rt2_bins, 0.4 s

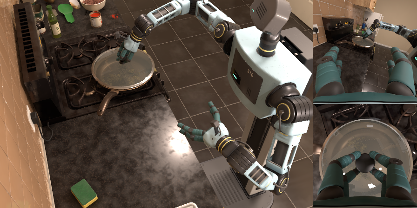R 501 -450 154, 50 -15 -85, -31 -95 -2, 17, tips 19 -16 129, 19 17 130, -19 11 128, -19 -10 129. L 387 131 307, 20 -97 -13, -95 -22 21, 112, tips 19 66 131, 19 -66 131, -19 -66 131, -19 66 131. Camera 762 756 1184, -23 -63 -75, -94 35 -1

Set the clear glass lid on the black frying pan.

0 128 128 122 129 130 128 250 128 128 128 128 128 127 128 128 128 128 128 128 128 128 128 128 128 128 0 128 128 128 128 128 128 128 128 128 128 128 128
